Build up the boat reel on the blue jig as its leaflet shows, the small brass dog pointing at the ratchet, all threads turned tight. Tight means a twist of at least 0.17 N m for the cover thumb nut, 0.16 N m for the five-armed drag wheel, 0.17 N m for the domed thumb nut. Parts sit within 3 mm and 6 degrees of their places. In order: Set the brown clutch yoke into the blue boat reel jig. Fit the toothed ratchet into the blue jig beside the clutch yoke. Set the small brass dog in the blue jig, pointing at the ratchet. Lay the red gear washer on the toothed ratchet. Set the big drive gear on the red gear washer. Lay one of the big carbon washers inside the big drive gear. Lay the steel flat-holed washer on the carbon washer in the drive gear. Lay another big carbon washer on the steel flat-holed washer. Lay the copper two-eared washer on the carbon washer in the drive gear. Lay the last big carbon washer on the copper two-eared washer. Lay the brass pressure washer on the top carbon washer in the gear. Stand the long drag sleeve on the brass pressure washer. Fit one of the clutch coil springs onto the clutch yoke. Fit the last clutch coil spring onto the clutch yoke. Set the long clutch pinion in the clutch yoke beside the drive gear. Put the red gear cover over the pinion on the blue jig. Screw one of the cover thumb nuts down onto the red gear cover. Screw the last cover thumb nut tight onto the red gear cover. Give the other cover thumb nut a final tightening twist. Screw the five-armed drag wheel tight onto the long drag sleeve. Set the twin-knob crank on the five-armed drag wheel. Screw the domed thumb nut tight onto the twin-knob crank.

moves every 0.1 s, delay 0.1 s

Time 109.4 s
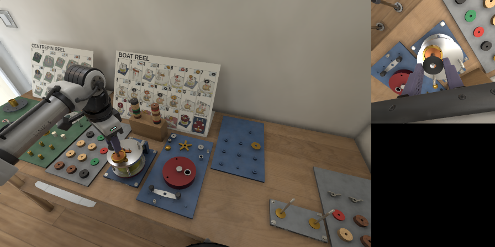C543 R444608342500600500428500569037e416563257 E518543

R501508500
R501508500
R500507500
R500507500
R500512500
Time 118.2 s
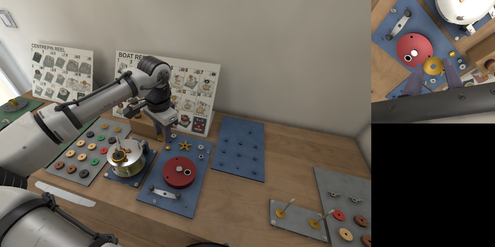C543 R479606350501600501433500574036e422558279 E518543

R440496486e489504461
R445499487e492504466
R453504488e495505474
R468507492
R482508496
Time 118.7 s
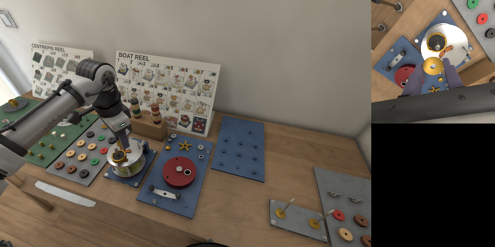C543 R448605343501600500433500574036e416562260 E518543

R493506499
hold
R500500500
hold
R500500500
R501503500500501500500
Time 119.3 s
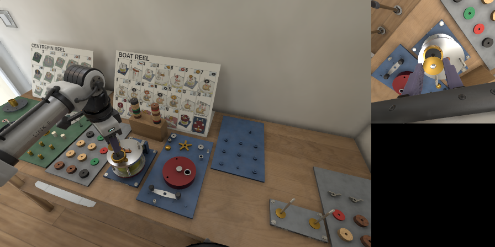C543 R443607342500600500433500574036e416563257 E518543

R501505500500502500500
R501507501
R500508501
R500508500
R500508500
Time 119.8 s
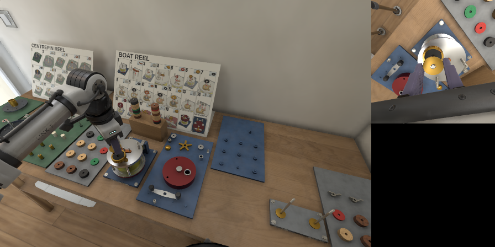C543 R444610342500600500434500575036e416565257 E518543

R500512500
R500516500
R500515500e500504500
R500512500
R500507500
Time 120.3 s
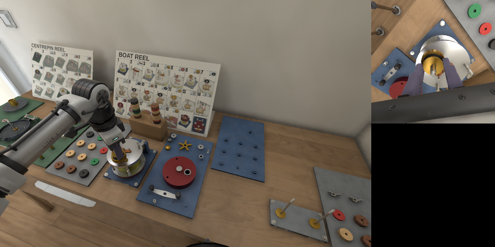C543 R444617342500600500434500575036e415568257 E518543

hold
hold
hold
R500500500500500500510
R500500500500500500506
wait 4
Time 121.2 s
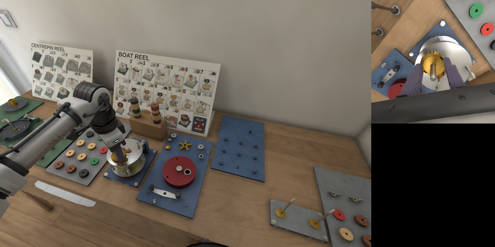C543 R444618342500600500434500575042e415569257 E518543

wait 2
R500494500500500500487
R500487500
R500477500
R501471499
R504475500e502485503
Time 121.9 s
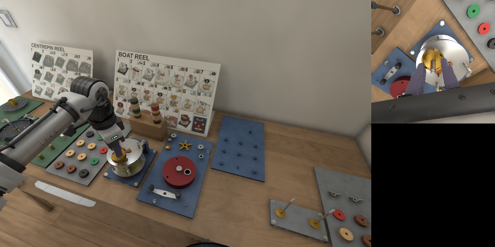C543 R444613342500600501434500575029e415566257 E518543

R508484502e502488505
R520494505e502493510
R533501507e503498518
R544506509500499500500e505498525
R551510511500498500500e507500532
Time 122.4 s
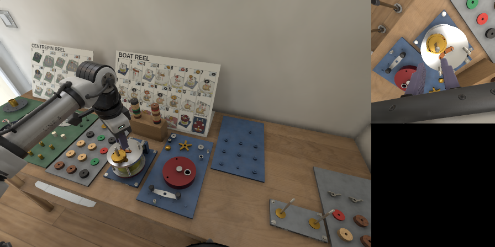C543 R452606344500600501434500575029e417562262 E518543

R555514511500498500500e509501536
R555516512500498500500e511499537
R554517512500498500500
R554519511500498500500
R553522511500498499500
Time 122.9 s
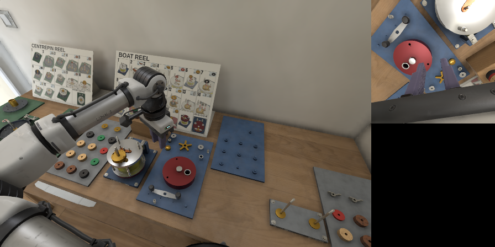C543 R481614350499600500432499573029e422562281 E518543

R551524511500498499500e522506540
R549527511500498500500
R546530510500498500500
R538532507
R527531505501499499500
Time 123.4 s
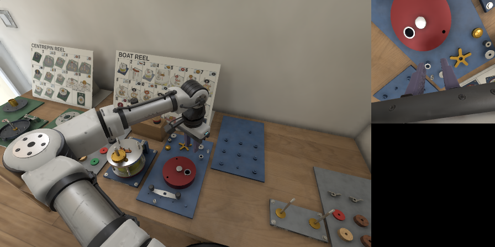C543 R508627355500600500429500570029e435566303 E518543

R515525503
R506517502
R502508501500500500500
hold
hold
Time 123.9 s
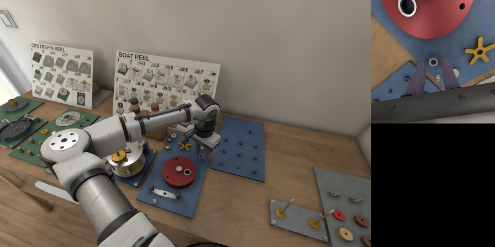C543 R517639356500600500428500570029e440573309 E518543

hold
R499506500e499498499
R498511500e499501499
R499512500
R500510500
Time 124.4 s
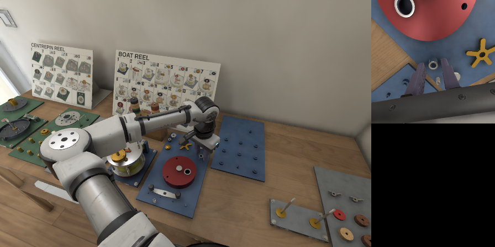C543 R516641356500600500428500570029e439573309 E518543

R500507500
hold
hold
hold
R500500500500500500483
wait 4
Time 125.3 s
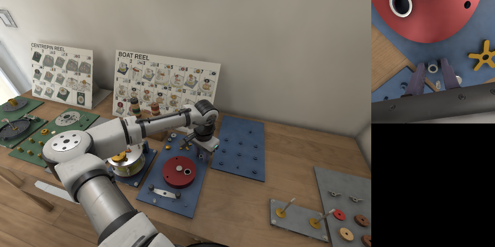C543 R516644356500600500428500570029e439574309 E518543

hold
R500497500
R500491500
R497482499
R492472498
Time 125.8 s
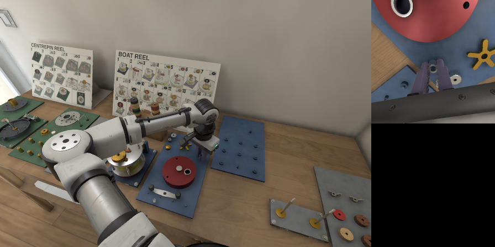C543 R516642356500600500428500570015e439574309 E518543

R482464496500499500500e488480485
R470458494e482477476
R460458492500498500500e478479468
R453462490e477484463
R449467489499498500500e478486460
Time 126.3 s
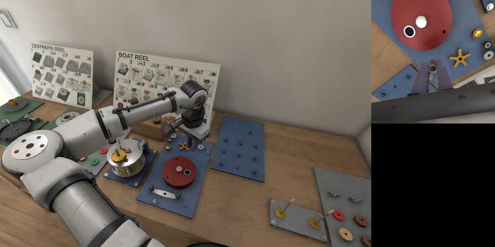C543 R504624354500600501427500568015e432565299 E518543

R447471488499498500500e480490459
R445474488500498501500e482492458
R443477488500498501500e484495458
R442481488500497500500e487496459
R442484488e490497462
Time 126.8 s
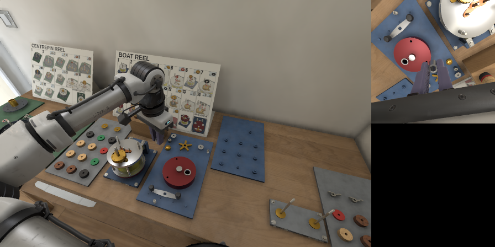C543 R474608348500600501424500565015e421560276 E518543

R444489488499498500500e492500466
R449495490e494503472
R460502492500499501500e496505479
R476508496e498505489
R490509498
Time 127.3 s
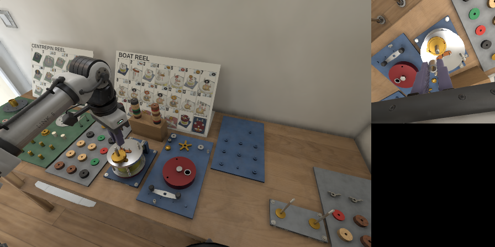C543 R447603343501600500422500563015e417560259 E518543

R497504500
hold
hold
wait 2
R501503500
R501507500
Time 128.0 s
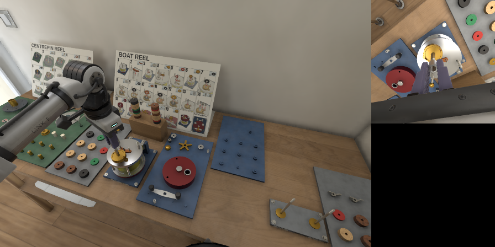C543 R444605342500600500422500563015e416561257 E518543

R500508500
R500508500
R500508500
R500509500
R500513500
